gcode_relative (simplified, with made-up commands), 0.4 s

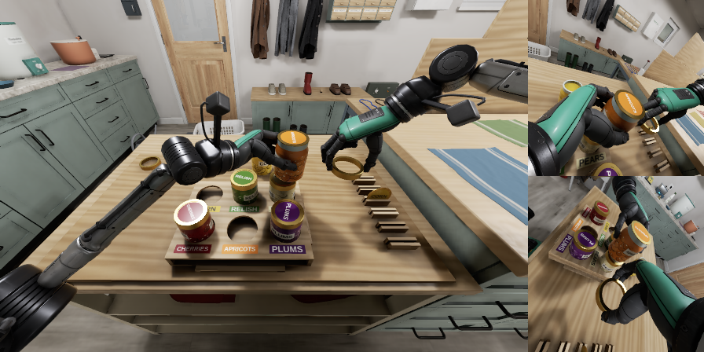R 508 -194 175, 3 -3 -100, 21 98 -3, 66, tips 15 3 125, 24 83 125, 6 84 125, -10 41 57, -22 41 52. L 510 -57 202, 0 -91 -40, -100 0 -1, 65, tips 14 -9 124, 20 -89 125, 4 -90 125, -13 -88 121, -28 -103 103. Base. Head 0 30. Camera 180 1 434, 75 0 -67, 0 -100 0

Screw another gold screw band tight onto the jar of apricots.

T1 G91 G1 X-20.8 Y18.2 Z54.2 A-1.3 B0.1 C17.0 S50.3
T1 M100 (ring) -0.3 1.2 -0.5
T1 M100 (little) -0.3 0.9 -0.7
T2 G91 G1 X0.0 Y0.0 Z0.0 A0.0 B0.0 C0.0 S50.8
